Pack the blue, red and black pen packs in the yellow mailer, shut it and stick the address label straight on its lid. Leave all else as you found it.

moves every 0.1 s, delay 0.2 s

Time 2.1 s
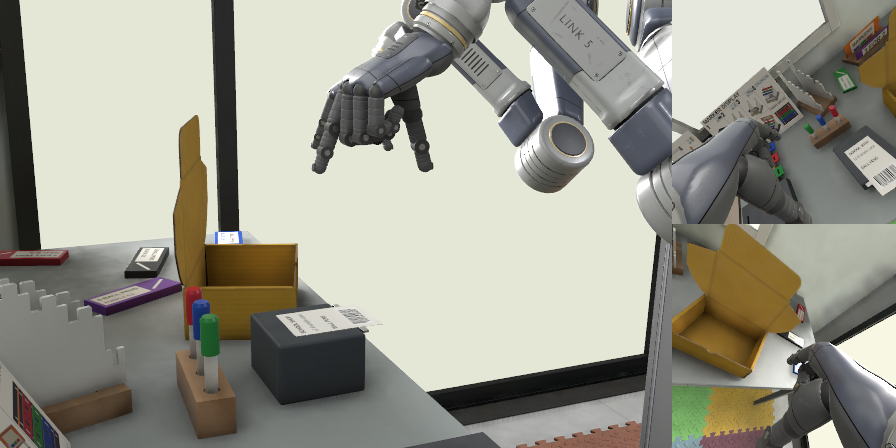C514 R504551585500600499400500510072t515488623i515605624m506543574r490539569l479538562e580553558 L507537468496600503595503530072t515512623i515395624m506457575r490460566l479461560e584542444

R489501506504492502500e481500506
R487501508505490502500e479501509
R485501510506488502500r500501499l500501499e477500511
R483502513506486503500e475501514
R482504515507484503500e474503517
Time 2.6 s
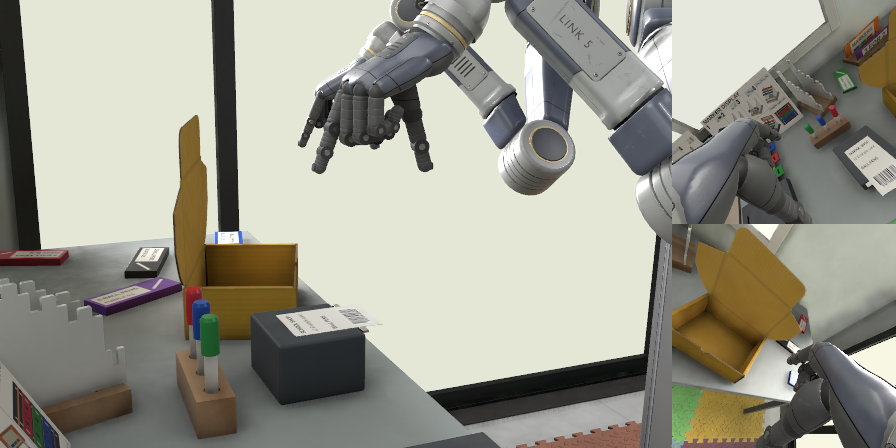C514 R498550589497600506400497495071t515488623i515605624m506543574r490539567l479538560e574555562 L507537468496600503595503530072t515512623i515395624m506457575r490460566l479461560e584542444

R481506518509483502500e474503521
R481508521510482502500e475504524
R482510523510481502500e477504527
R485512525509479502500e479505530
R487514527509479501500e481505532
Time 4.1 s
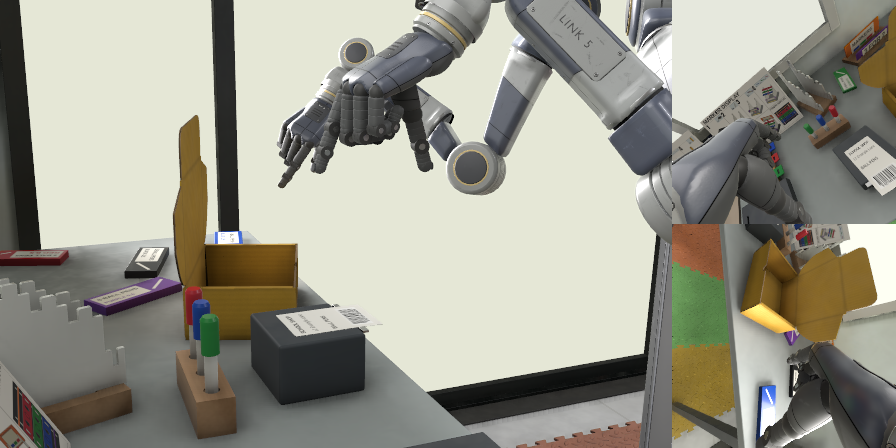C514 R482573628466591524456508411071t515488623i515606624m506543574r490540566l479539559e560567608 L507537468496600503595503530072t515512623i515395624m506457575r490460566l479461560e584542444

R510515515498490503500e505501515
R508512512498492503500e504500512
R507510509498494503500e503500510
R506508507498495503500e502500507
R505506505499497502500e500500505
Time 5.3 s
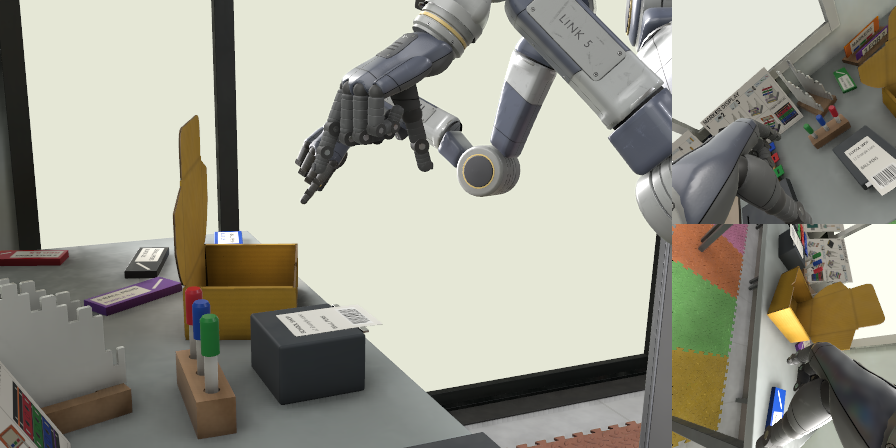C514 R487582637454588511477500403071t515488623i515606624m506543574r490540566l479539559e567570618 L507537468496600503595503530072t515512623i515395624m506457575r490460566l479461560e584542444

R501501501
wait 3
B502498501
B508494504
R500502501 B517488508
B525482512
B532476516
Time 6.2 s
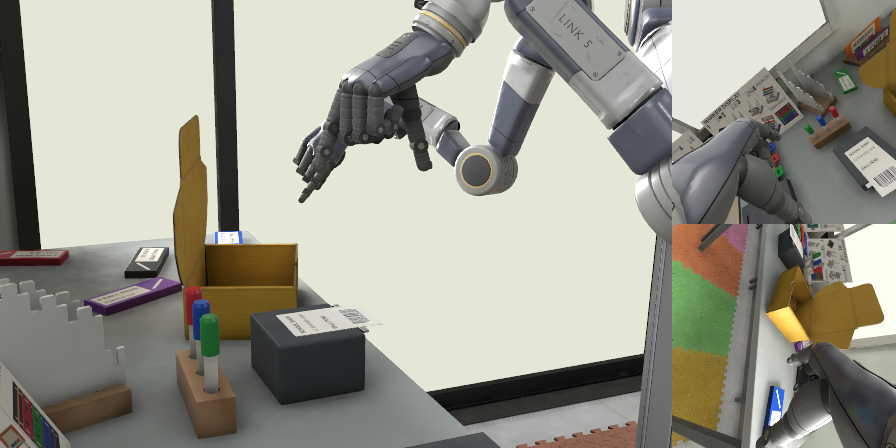C514 R485581637454588511478500402071t515488623i515606624m506543574r490540566l479539559e566570619 L507537468495600503595504531072t515512623i515395624m506457575r490460566l479461560e584542445

B539471519
B544467522
B549465524
B552463525
B554461526
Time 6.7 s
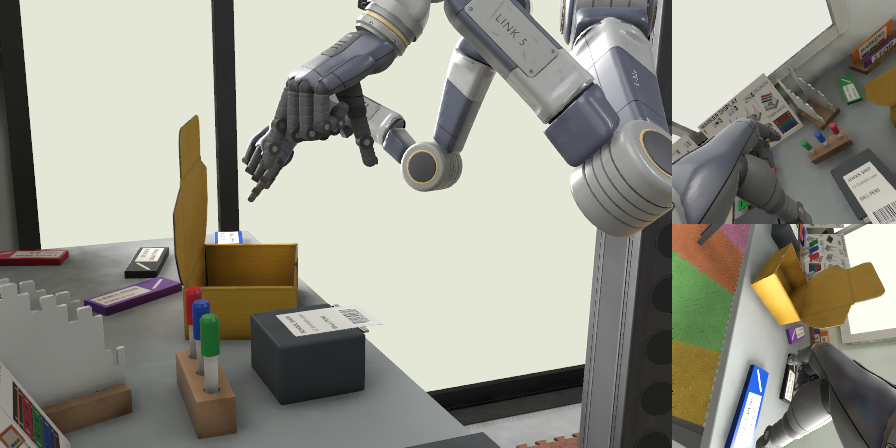C514 R458582642454588507485500401071t515488623i515606624m506543574r490540566l479539559e543570628 L491537475495600502593503537072t515512623i515395624m506457575r490460566l479461560e571542456

B554460527
B554461527
B552463526
B549465524
B544468522
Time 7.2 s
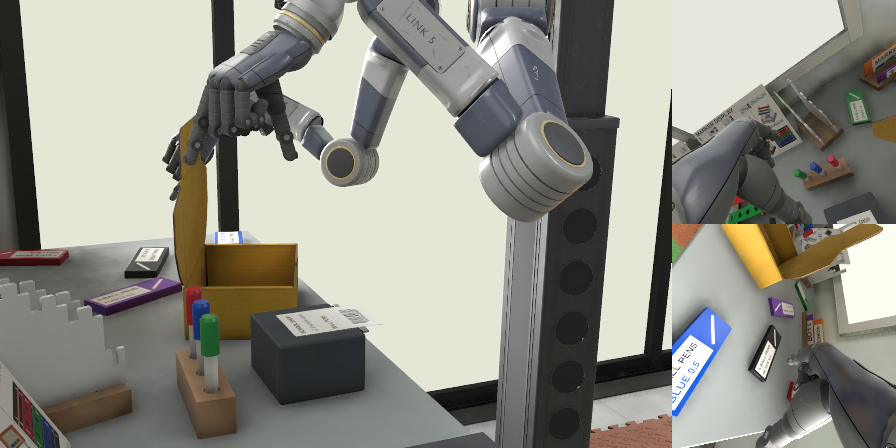C514 R420582645453588502495500400071t515488623i515606624m506543574r490540566l479539559e506570639 L469537482495600502589503546072t515512623i515395624m506457575r490460566l479461560e551542471

B539471519
B532476516
B525481512
B517487508
B509493505
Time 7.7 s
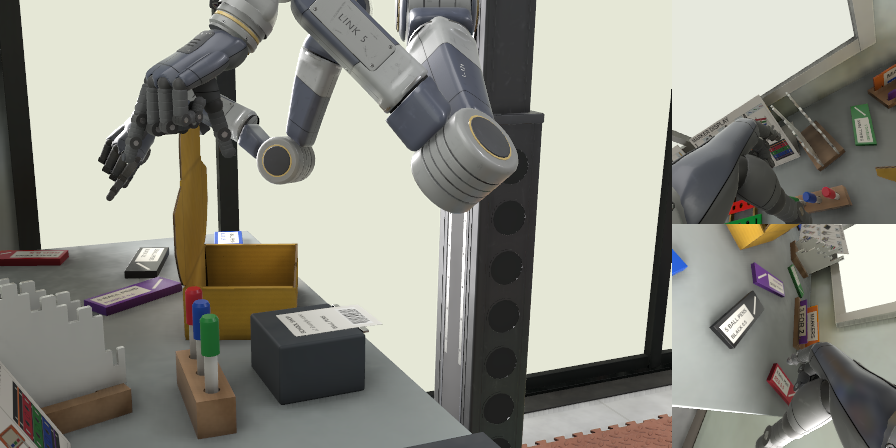C514 R391582645453588499502500400071t515488623i515606624m506543574r490540566l479539559e475570645 L452537486495600501585503553072t515512623i515395624m506457575r490460566l479461560e535542481

hold
hold
hold
hold
hold
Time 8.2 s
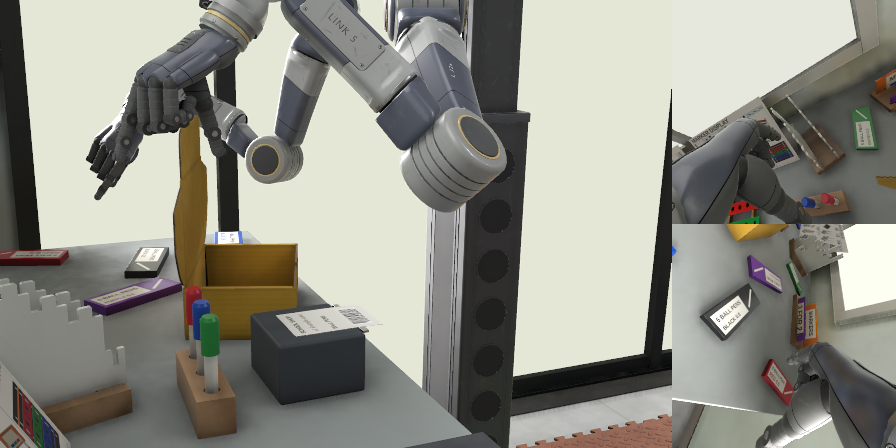C514 R387582644453588499503500400071t515488623i515606624m506543574r490540566l479539559e469570647 L451537486495600501584504554072t515512623i515395624m506457575r490460566l479461560e531542483

hold
hold
hold
R494503494t500504501i500496501
R485507486t500512501i500489501
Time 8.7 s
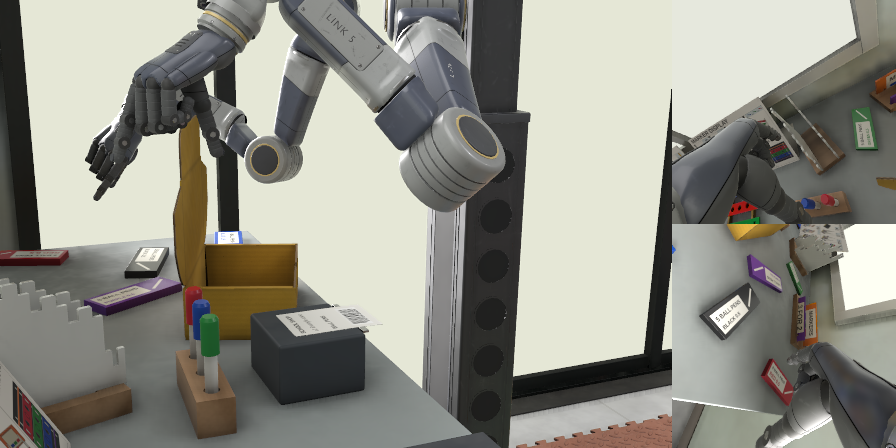C514 R387582644453588499503500400071t515488623i515606624m506543574r490540566l479539559e469570646 L450537486495600501584503554072t515512623i515395624m506457575r490460566l479461560e531542483

R475511478i500488501
R468512472t500510501i500491501
R466513469t500513501i500487501m500500499r500500499l500500499
R466514468t500504500i500496500m500500501r500500499l501500500 L501501501
R466514470t500511500i500490500m500500499
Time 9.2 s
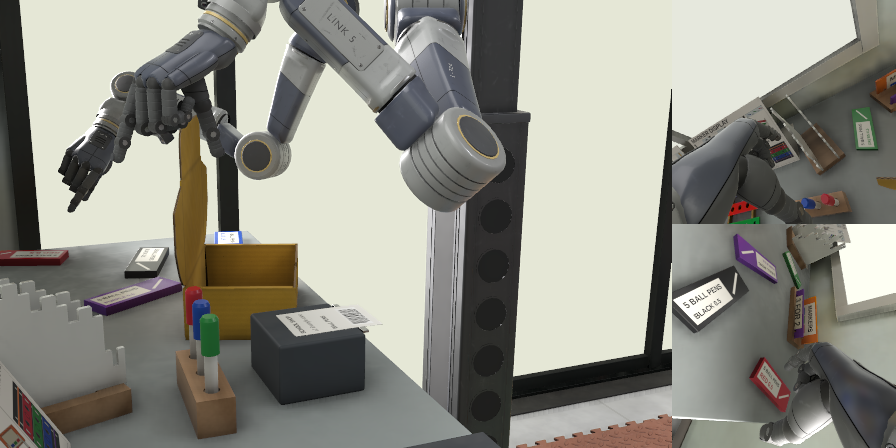C514 R375587633454589499503500400051t515501625i516592626m506543574r490540566l479539559e464568645 L450537486495600501584503554072t515512623i515395624m506457575r490460566l479461560e531542483

R468514473t502528496i502473496m500500497r500500497l500500498
R477514480t500498500i500503500m500500501r500500501l500500501
R486512488i499512500m500500502r500500501
R494507495m500500502
hold
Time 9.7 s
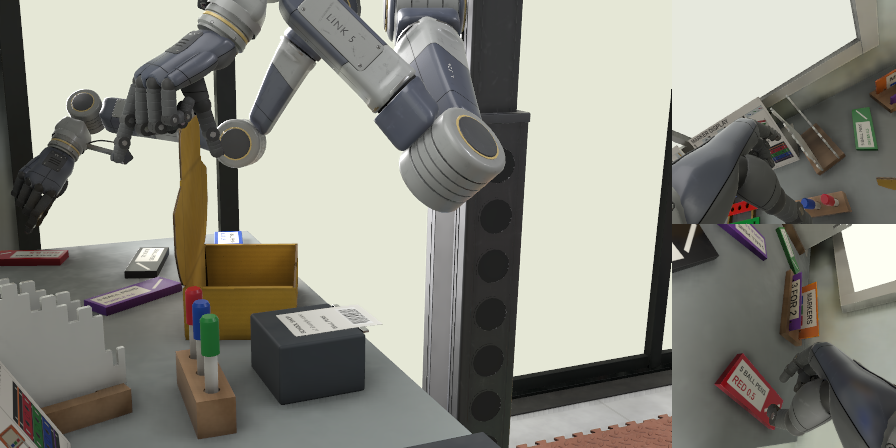C514 R359594620454589499503500400028t516517625i516577626m506543573r490540565l479539559e453561642 L450538486495600501584503554072t515512623i515395624m506457575r490460566l479461560e531542483

hold
hold
R498508501t500499500i500501500
R496515501
R496517501
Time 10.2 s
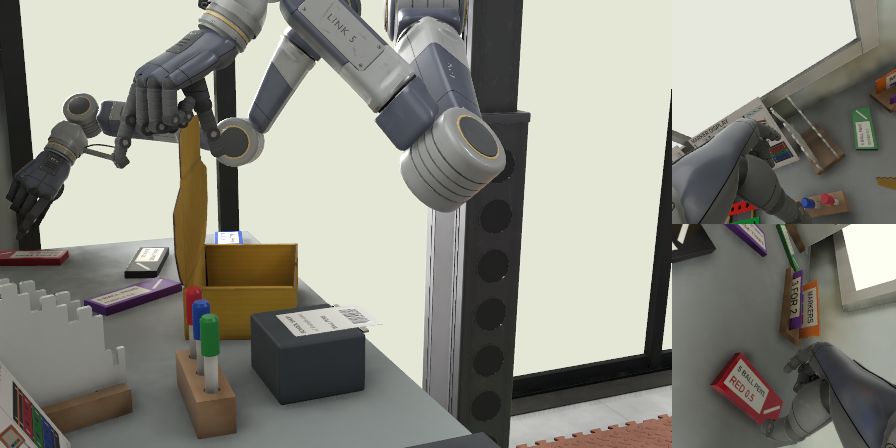C514 R358595619453588499503500400046t515505625i515588626m506543574r490540566l479539560e452561641 L450537486495600501584503554072t515512623i515395624m506457575r490460566l479461560e531542483

R496516501
R497516501
R497516501t500502500i500497500
R498515501t500503500
R498513500i500496500
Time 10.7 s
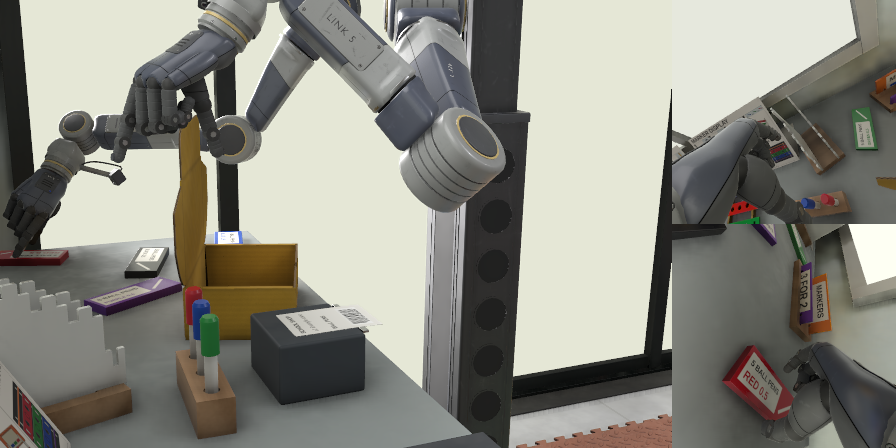C514 R356604619453588499503500400047t515504625i515589626m506543574r490540566l479539560e451560642 L450537486495600501584503554072t515512623i515395624m506457575r490460566l479461560e531542483

R499508500t500502500i500496500
Rt500502500i500496500
Rt500503500i500496500
Ri500496500
Ri500495500
Rt500503500
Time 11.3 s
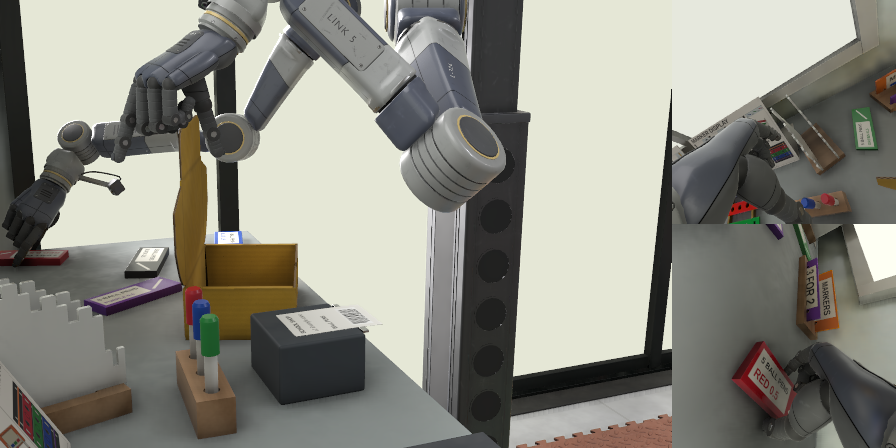C514 R355608619453588499503500400040t515508625i515583626m506543574r490540566l479539560e450559642 L450537486495600501584503554072t515512623i515395624m506457575r490460566l479461560e531542483

Ri501495500
Rt501503500i501500500
Rt501503500
Rt501503500
Rt500504500
R500501500t500504500
R500500500t501502500i501497500
Rt501508499i501490499m500500498r500500498l500500498
Rt501514498i501483498m500500497r500500497
Rt501517497i502482497m500500497l501500497
Rt501518497i502481497m500500497r500500497
Rt501519497m500500497r500500497l501501497
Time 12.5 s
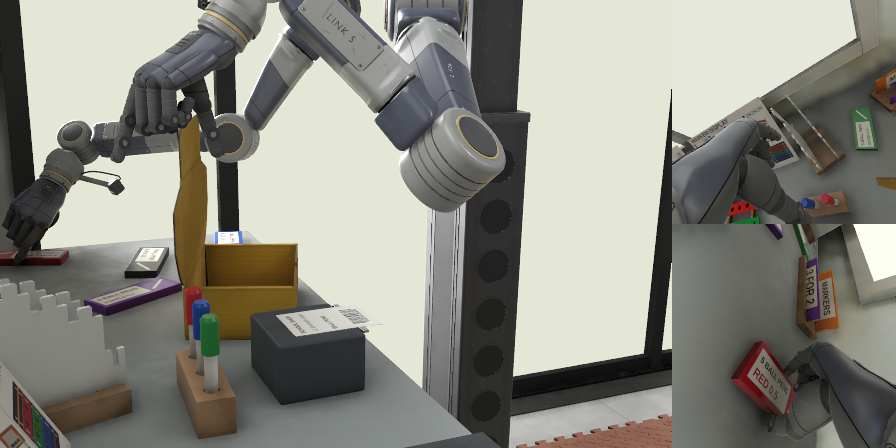C514 R355608619453588499503500400033t515513624i515579625m506543573r490540564l479539558e450559642 L450537486495600502584503554072t515512623i515395624m506457575r490460566l479461560e531542483

R500500501m500500497r500500497
R501493501m500500497r500500497l500500498
R501485502m500500497r500501497l500500498
R499481509
R496480518m500500497r500501498l500501498
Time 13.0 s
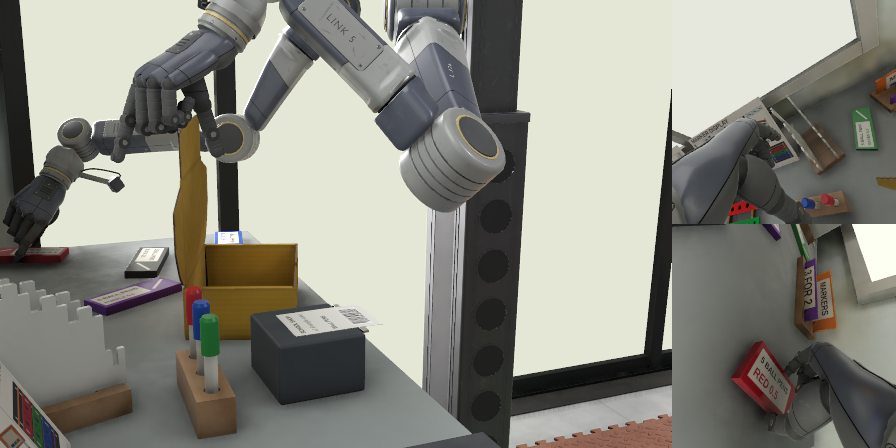C514 R355607619453588499503500400032t515514624i515578625m506543568r490540560l479540555e450559642 L450537486495600501584503554072t515512623i515395624m506457575r490460566l479461560e531542483

R491479528
R488479535
R487479538m500501498r499501499l500501499
R488480536
R491484528
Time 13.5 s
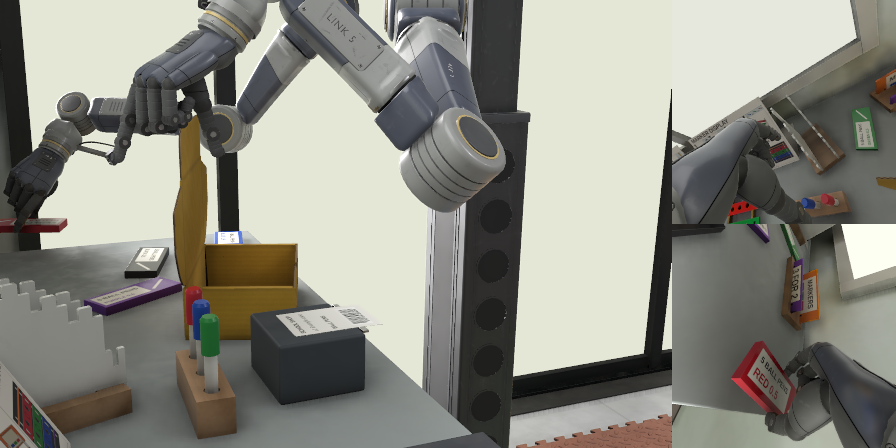C514 R351594632453588498503500400032t515514624i515578625m506544564r490541557l478541552e446555646 L450537486495600501584503554072t515512623i515395624m506457575r490460566l479461560e531542483

R495490518r500501499l500500499
R498495509
hold
hold
hold
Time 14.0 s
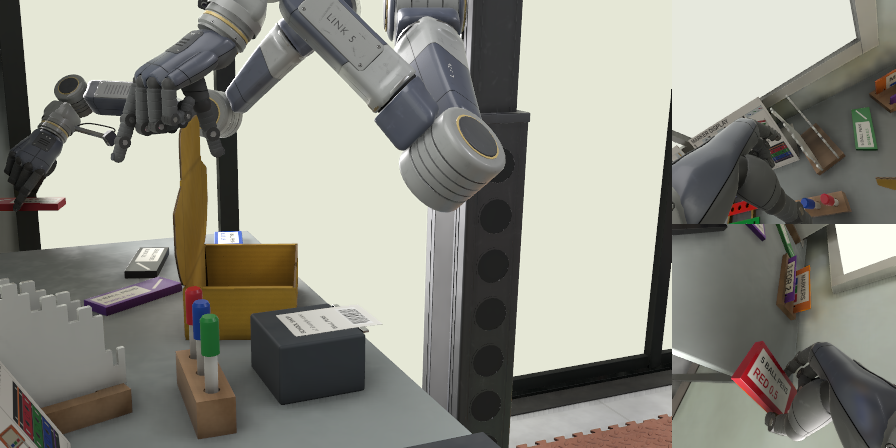C514 R347588643453588498503500400032t515514624i515578625m506544562r490542556l478542551e440549652 L450537486495600501584503554072t515512623i515395624m506457575r490460566l479461560e531542483

B498502499
B493508498
B485516495
B477525492
R504497498 B470534490
B465540489
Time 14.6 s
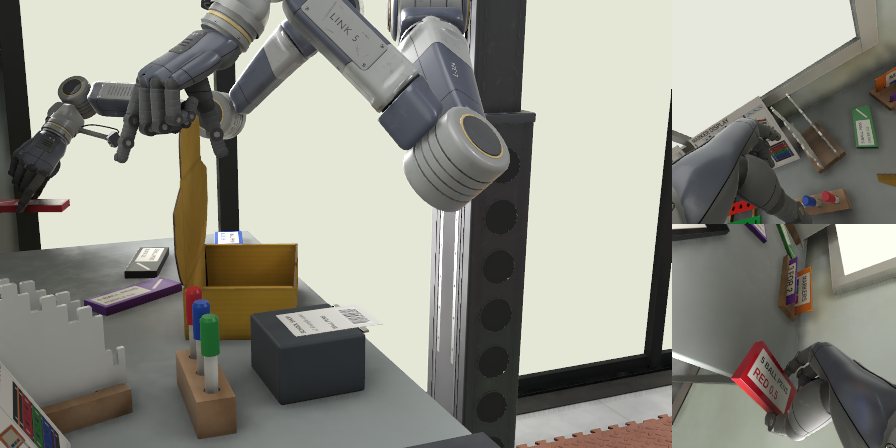C514 R350589642454589499503500400032t515514624i515578625m506545562r490542556l478542551e444549651 L452537485496600501585503553072t515512623i515395624m506457575r490460566l479461560e534542481

B461544487
B458547486
B458548486
B459547486
B461544487
